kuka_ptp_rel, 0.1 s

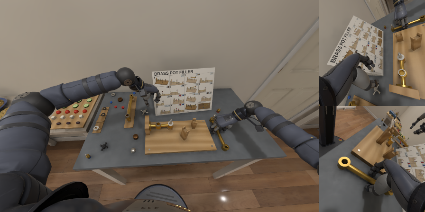R joints 55 51 -66 72 109 -78 -92, 515 -292 19, 0 0 -100, -21 98 0, 32, tips 15 23 124, 24 70 125, 7 70 125, -10 40 66, -21 39 60. L joints 77 48 -77 108 73 -59 16, 540 120 181, 0 0 -100, -71 71 0, 39, tips 15 -20 124, 24 -74 126, 7 -74 125, -10 -40 66, -21 -39 59. Torso joints 759. Base. Camera 129 13 609, 67 11 -74, 16 -99 0

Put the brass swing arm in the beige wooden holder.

R: PTP_REL {A1 0.01, A2 -0.04, A3 -0.01, A4 -0.07, A5 0.00, A6 -0.02, A7 -0.02}
R: GRIP(26.9)
R: SET_thumb({thumb_x 0.0, thumb_y 5.1, thumb_z 0.0})
R: SET_index({index_x 0.0, index_y -4.1, index_z 0.0})
R: SET_middle({middle_x 0.9, middle_y -4.0, middle_z 0.2})
L: PTP_REL {A1 -0.01, A2 -0.02, A3 0.00, A4 -0.05, A5 0.02, A6 0.01, A7 -0.04}
L: GRIP(38.5)
